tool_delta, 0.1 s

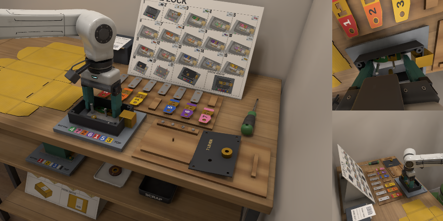R -162 473 638, -2 100 -6, 91 -1 -42, 80. Base. Camera 1368, 2 60 80, 100 -4 0

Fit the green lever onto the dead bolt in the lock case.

R500500502500500500500
